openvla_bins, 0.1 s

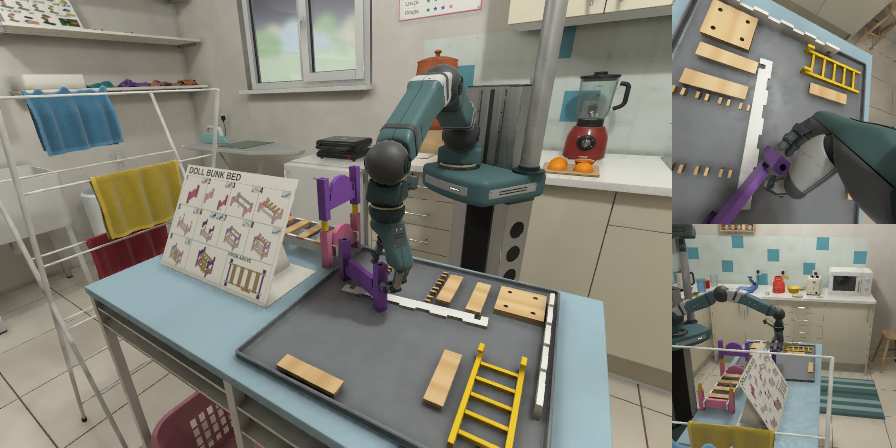R 95 98 715, -25 56 79, 40 80 -44, 41, tips 15 19 124, 21 75 125, 4 75 125. Base. Camera 462, -4 -93 -37

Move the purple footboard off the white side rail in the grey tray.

128 128 128 128 128 128 84 128 128 128 128 128 128 128 128 128 128 128 128
